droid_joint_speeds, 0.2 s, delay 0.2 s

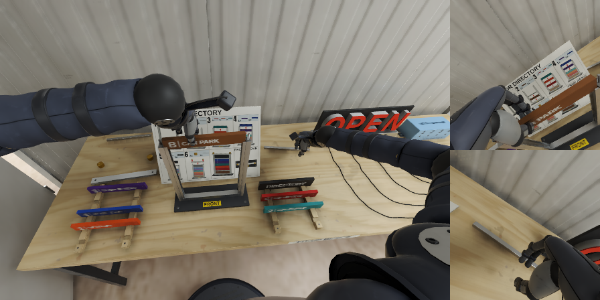R joints 51 68 -80 79 44 -35 59, 556 -504 58, 0 0 -100, 93 -36 0, 25, tips 15 26 124, 24 67 125, 6 67 125, -10 40 66, -21 39 60. L joints 95 18 -87 113 59 -87 86, 484 -41 343, 1 -4 -100, -98 18 -2, 6, tips 16 -36 124, 25 -56 125, 8 -57 125, -9 -34 65, -21 -40 53. Torso joints 730. Base. Head -17 49. Camera 125 -23 698, 63 -19 -76, -29 -96 0

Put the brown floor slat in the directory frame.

[0.00, 0.00, 0.00, 0.00, 0.00, 0.00, 0.00, 0.73, 0.000, 0.000, 0.000, 0.000, 0.000, 0.000, 0.000, 0.000, 0.000, 0.000, 0.000, 0.000, 0.000, 0.000, 0.000, -0.09, -0.03, -0.12, 0.00, -0.16, 0.00, 0.03, 1.00, 0.000, 0.000, 0.000, 0.000, 0.000, 0.000, 0.000, 0.000, 0.000, 0.000, 0.000, 0.000, 0.000, 0.000, 0.000, 0.000, 0.000, 0.000, 0.00, 0.00, 0.00]
